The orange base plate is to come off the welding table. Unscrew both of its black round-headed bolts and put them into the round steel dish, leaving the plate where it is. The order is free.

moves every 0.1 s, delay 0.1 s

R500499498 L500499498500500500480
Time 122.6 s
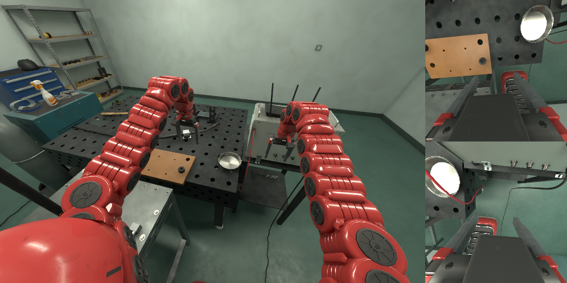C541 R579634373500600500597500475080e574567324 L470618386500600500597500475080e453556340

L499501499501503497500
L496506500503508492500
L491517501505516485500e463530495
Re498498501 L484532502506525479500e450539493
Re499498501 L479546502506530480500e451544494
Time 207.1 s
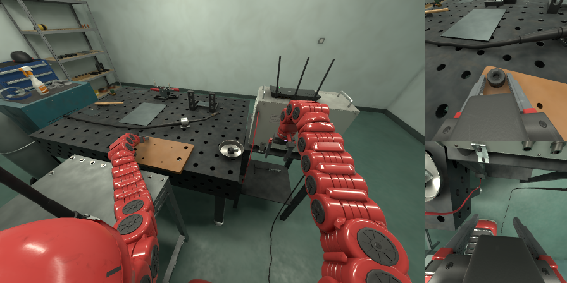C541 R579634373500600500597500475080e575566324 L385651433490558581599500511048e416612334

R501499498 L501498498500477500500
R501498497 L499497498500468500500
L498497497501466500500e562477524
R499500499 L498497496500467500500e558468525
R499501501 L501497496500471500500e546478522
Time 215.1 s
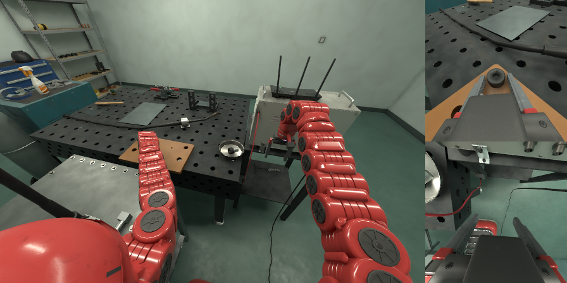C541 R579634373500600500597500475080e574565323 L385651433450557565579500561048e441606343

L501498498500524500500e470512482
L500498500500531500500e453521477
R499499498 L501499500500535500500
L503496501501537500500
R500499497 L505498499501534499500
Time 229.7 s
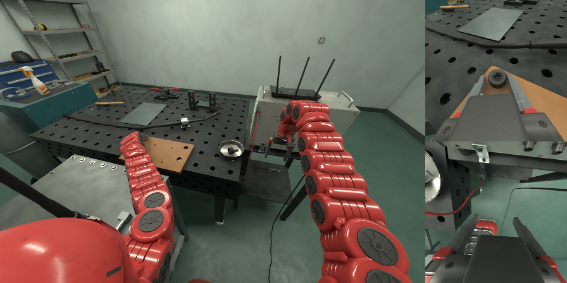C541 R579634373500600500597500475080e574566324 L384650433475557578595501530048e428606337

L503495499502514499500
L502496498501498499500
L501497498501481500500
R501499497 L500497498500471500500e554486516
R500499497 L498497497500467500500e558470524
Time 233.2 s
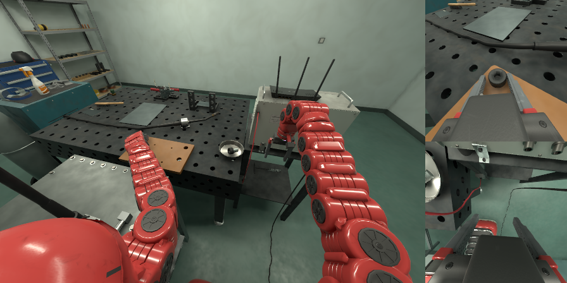C541 R579634373500600500597500475080e574565324 L384650433468558575592500539048e432604339

L506497499501530499500
L504495499502520500500
hold
L502496498501505500500
R501499498
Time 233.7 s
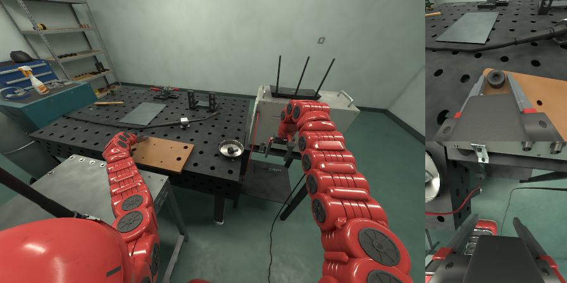C541 R579633373500600500597500475080e575565324 L385649433496557582600500505048e415607334

R500499498 L502498498
hold
L502499499500497500482
L501499499500490500500
R501499498 L500499499500481500500
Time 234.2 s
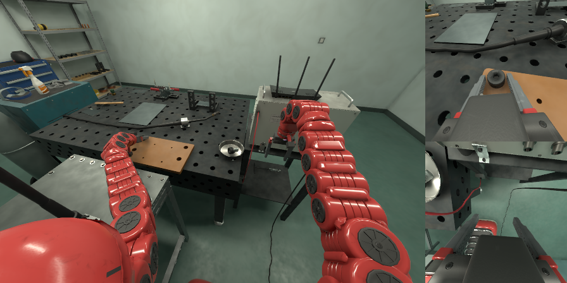C541 R579633373500600500597500475080e574565324 L385649433497557582600500504048e414608334

L499498499500472500500
L499497499500468500500e559475521
R500499498 L498498498500468500500e554460525
L500498498500472500500e544472522
L501497498500475500500
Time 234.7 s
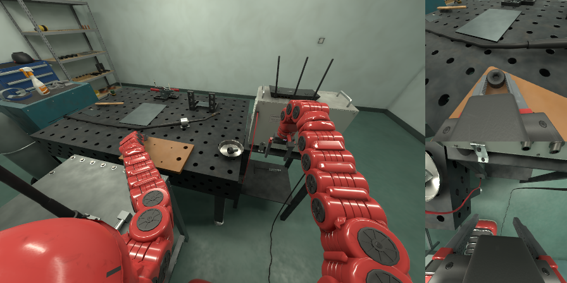C541 R579634374500600500597500475080e573565325 L384649434469557576593500537039e431603340

L501498497500478500500
L501497497501483500510
R501498496 L501497499502495500509e503506504
L501498499501509500500e491487498
Re499503502 L501499498501520500500e482484493
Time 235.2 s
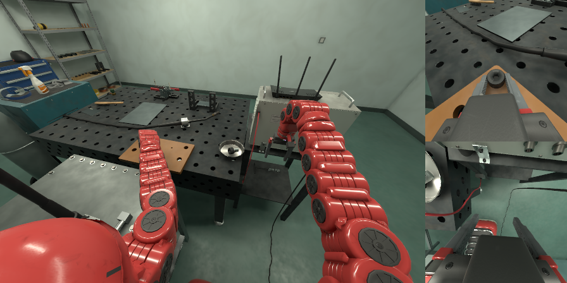C541 R579634373500600500597500475080e575565323 L385649433449557565579500562046e442604343

L500499498500526500500e471495487
R499499498 L499498499501530500500e458515482
R500499498 L500497500501535500500e443524479
L503496500501536500500
R500499497 L506497499501533499482
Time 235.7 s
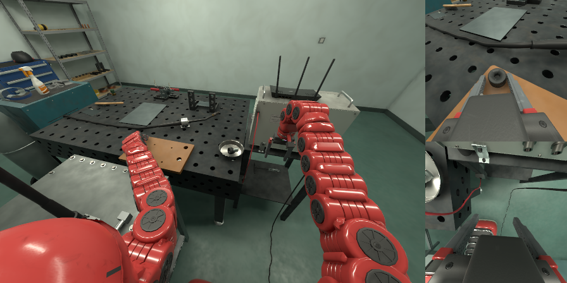C541 R579634373500600500597500475080e574566324 L384649433472557577594500534048e430604338

R500499498 L506498498501520499500
L503497498501504499500
L501496498501487500500
R501499497 L501496498501474500500
R501499497 L499496497501469500500e557471522
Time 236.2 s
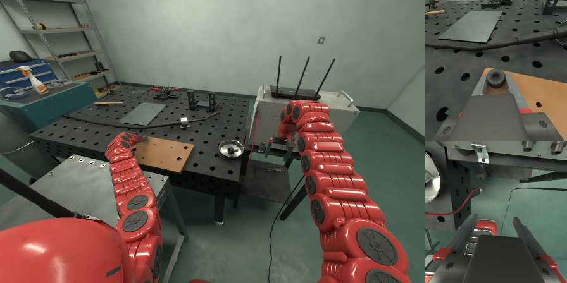C541 R579634373500600500597500475080e575566323 L385650433490557581599500513039e419608334

L498496496501470500500e550461523
L501496496500475500500e540473519
R499499499 L501496496500478500500e531500511
L502496497499479500500e523521509
L502496497500481500510e517525509
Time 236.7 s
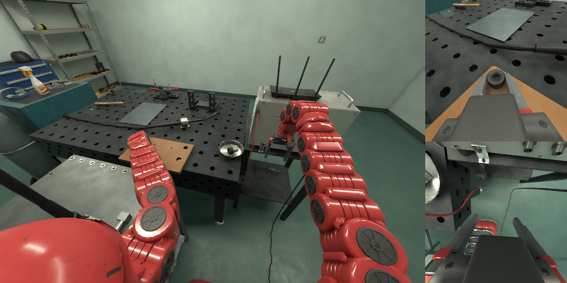C541 R579634373500600500597500475080e574566323 L384650433459557572587500549039e437598341

R501498496 L501496498501491500509e506513505
L501496498501505500500e495496501
L500497497501516500500e485493491
L500499498500523500500
R499499498 L500498499501528501500e463517480
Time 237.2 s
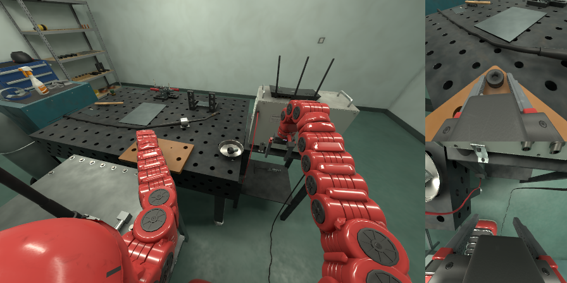C541 R579633373500600500597500475080e574566324 L384649433454558568583500556048e439601343

L501497500501533501500e448525478
L503497500501536500500e439519481
R501499498 L505498500501534500500
L505497500501526499482
R500499499 L503497499501511499500
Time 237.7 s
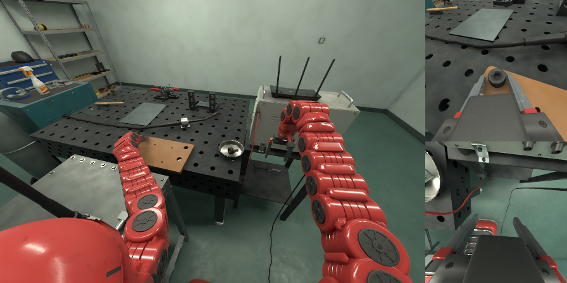C541 R579634373500600500597500475080e574566324 L385649433484558580598500519048e422608335

L502497498501494499500
R500499498 L501497498501479500500
R500499498 L499497498501470500500
L498497497500468500500e556461524
L499498496500471500500e547463524
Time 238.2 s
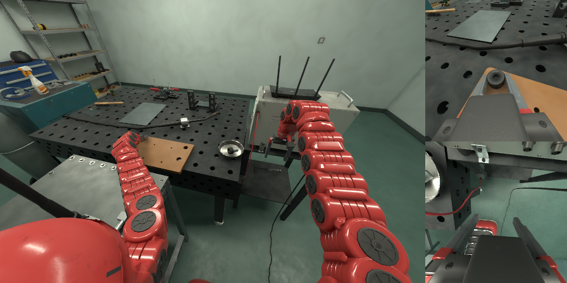C541 R579634373500600500597500475080e574565324 L384649434479557580597500526039e425607336

L501497496500474500500e538487515
L502497496499477500500e528514510
L502498496500480500510e520523510
L502497497500491500509e507513506
R502498496 L502498497501504500500
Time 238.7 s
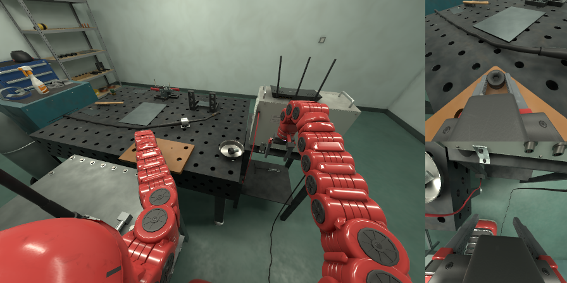C541 R579634373500600500597500475080e575565323 L385649432452558566581500559039e441602342

R501499497 L502498498501517500500e485489493
L501499498501524500500e475495486
R498500499 L499499499501528500500e463512481
R499499498 L500497500501533501500e449524479
L503497500501535500500
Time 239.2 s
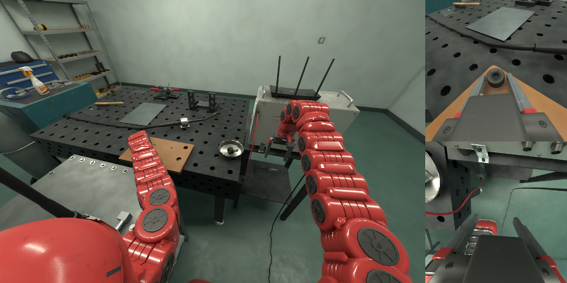C541 R579634373500600500597500475080e574565324 L384649433464557574590500544048e435602340

L506497500501534500500
R501499498 L506497499501528499500
L504495499502519500500
hold
R500499498 L503497498
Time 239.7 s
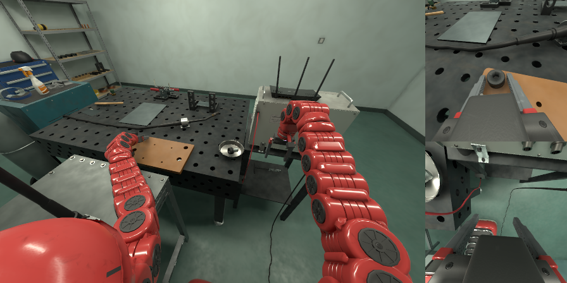C541 R579634373500600500597500475080e575565324 L385649433494557582600500507048e416608334

hold
hold
hold
L501498498
L500498498500498499482
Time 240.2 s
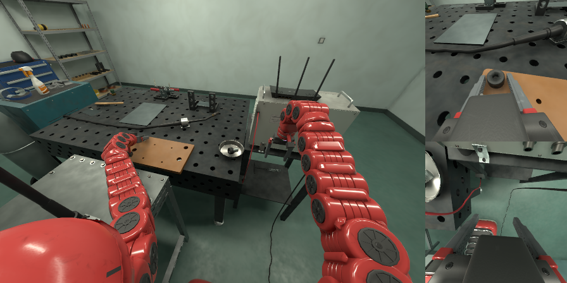C541 R579634373500600500597500475080e574565324 L386649433497556583600500503048e414608334

L500499499499492499500e516496505
L500499499499484500500
R500499498 L499499499499475500500
L499498499500468500500e561474520
R500499498 L497499498500467500500e556462524
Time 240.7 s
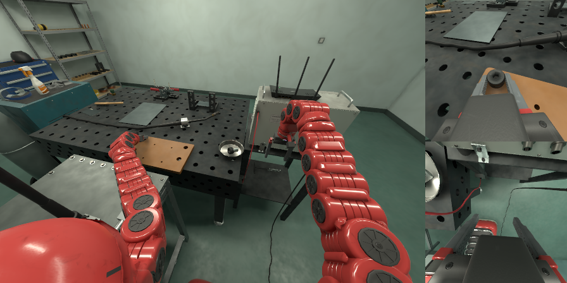C541 R579633374500600500597500475080e574565324 L385649433483557580598500521039e421608335

L499499498500470500500e547466523
L501499498500475500500
L501499497499478500500
L501499497499480500510
R500498497 L501499498500491500509
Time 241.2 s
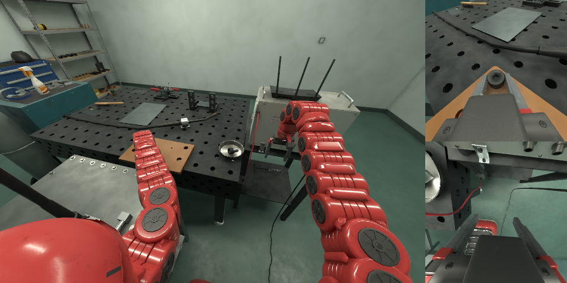C541 R579634373500600500597500475080e575566323 L385649433454558567582500557039e440600342

L500499499501505500500
L500498498501517500500e485489493
L500498498501524500500e475496486
R500499498 L500497499501529500500e462511481
L500497500501534500500e445523479
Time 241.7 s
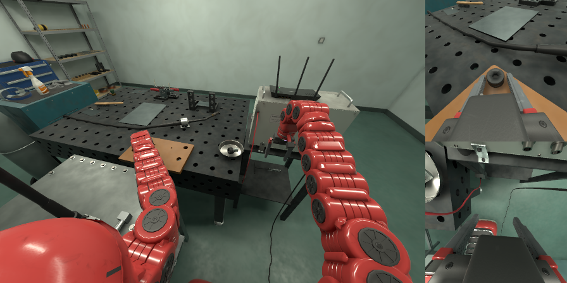C541 R579634373500600500597500475080e574565324 L385649433461558572588500548048e438602341

R501499497 L502497500501536500500e438520482
R500499498 L505498500501534500500
L505498498501525500482
L503495499502509500500
L503496498501493500500
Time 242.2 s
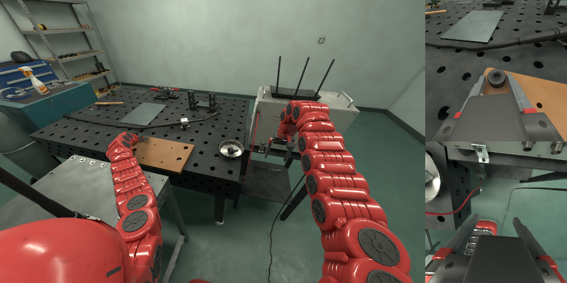C541 R579634373500600500597500475080e574565324 L385650433492557581600500510048e418608335

R501499498 L501497498500478499500
L499497497500469500500e558478518
L497498496500467500500e556463524
L499498496500470500500e547470522
L501497497500474500500e537493517
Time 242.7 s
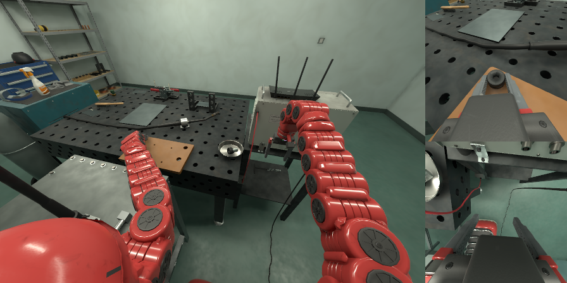C541 R579634374500600500597500475080e573565325 L383649434467557575591500540040e430603340

R498499498 L501498496499476500500
L501498497500482500510e516519509
R500498496 L501498498501494500509
L501498498501508500500e493490499
R501499498 L501497498501520500500e481491489
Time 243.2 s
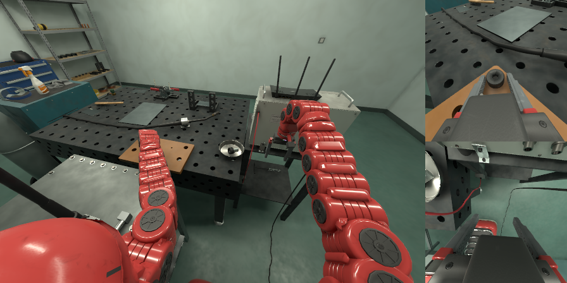C541 R579634373500600500597500475080e574565324 L385649433450557565579500561048e441603344

L500499498500526500500e470503484
L499497499501530501500e458518480
L501497500501534501500e446523480
L504497500501535500500
L505498499501532499500
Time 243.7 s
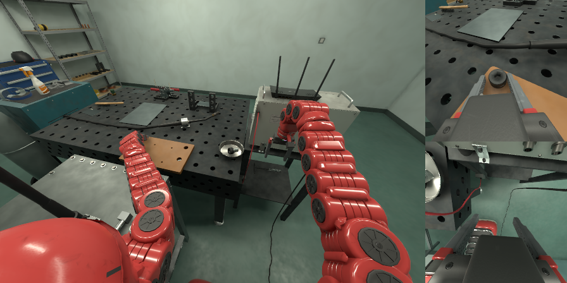C541 R579634373500600500597500475080e574565324 L384649433475557578595500530048e430604338

L505498498501521499482
L503496498501506499500
L503497499501489500500e524497505
Re499504502 L500498498500476500500e548486513
R500499497 L498497497500469500500e557472520
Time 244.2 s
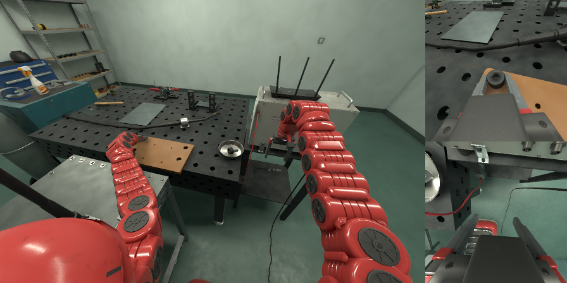C541 R579634373500600500597500475080e575565324 L385649433487557581599500516039e419608334

L498498496500468500500e554463525
L499498496500471500500e544475520
L501497496500475501500e535500514
L502498496499477500500e525520510
L501498496500483500510e515521508
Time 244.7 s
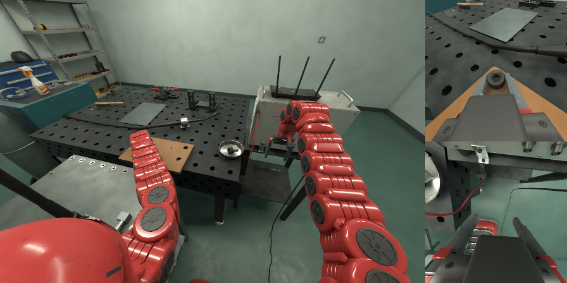C541 R579634373500600500597500475080e574566323 L384649433456557569585500553039e438598342

R501498496 L501498497501496500509e502508503
L501499497501510500500e490495496
L502498498501521500500e480496488
L500498498500526500500e469505483
R499499499 L499497500501531501500e455520479
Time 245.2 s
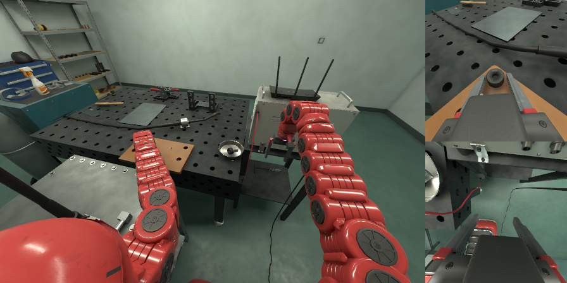C541 R579634373500600500597500475080e574566324 L385649433458558570586500551048e439602342

L501497500501535500500e442522480
L504498500501535500500
L505498499501532499500
R500499498 L504495499502523500500
L504496498
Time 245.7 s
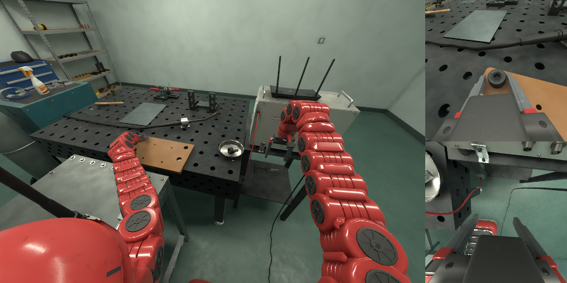C541 R579634373500600500597500475080e574566324 L385649433490558581599500512048e420608335

R500500498 L503496498501507500500
hold
R501499498 L502498498
hold
hold
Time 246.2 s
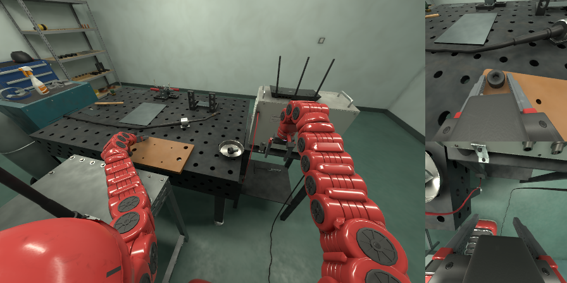C541 R579634373500600500597500475080e574566324 L385649433497557582600500503048e413608334

R500499498 L501498499
L501498499500500500482
L501498499500495500500
L500499499500488500500
L500499499500479500500e542497509
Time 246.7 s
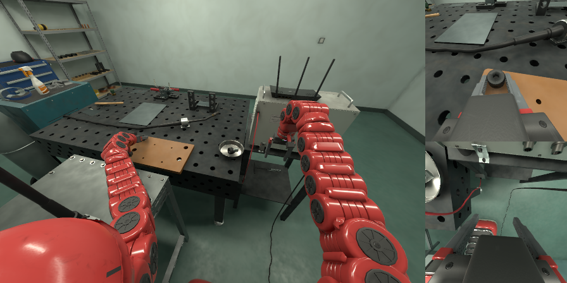C541 R579634373500600500597500475080e574566324 L385649433496557582600500505039e414608334

R501499497 L499498499500471500500e556485516
L498498499500467500500e560472523
L499499498500468500500e555463525
L500499498500471500500e544476520
L501498498500475501500
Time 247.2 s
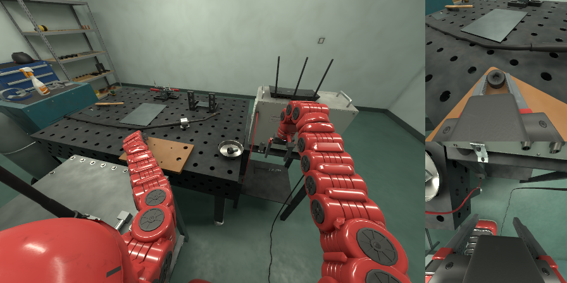C541 R579634374500600500597500475080e573566324 L384649434464557574590500544039e432602340

L501499497499477500510
L501499498500487500509
R501498496 L501499499501501500500
L499497499501514500500e486487493
L501498498501523500500
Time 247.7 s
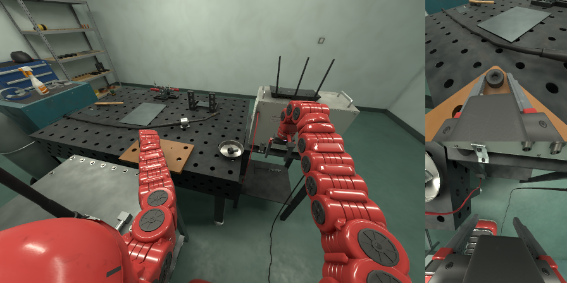C541 R579634373500600500597500475080e574566324 L385649433451557565580500560048e441604344

R499499498 L500498498501527500500e469501483
L499497499501532500500e453516480
L501496500501536500500e440521480
R501499498 L504495501501535500500e438518484
L505497499501529500482
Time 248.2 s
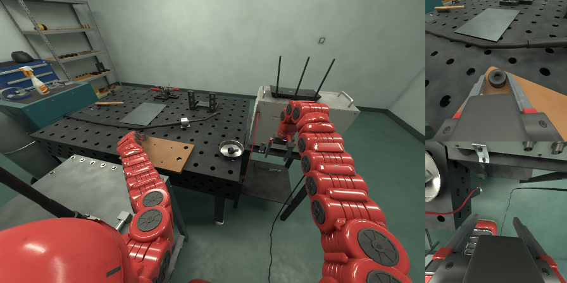C541 R579634373500600500597500475080e574566324 L384649433479558579597500526048e428604338

R500499498 L504498498501514500500
L503497498501498500500
R501499498 L501496499501481500500
R501499498 L498497498500470500500e555480516
R500499499 L497497497500469500500e555469522
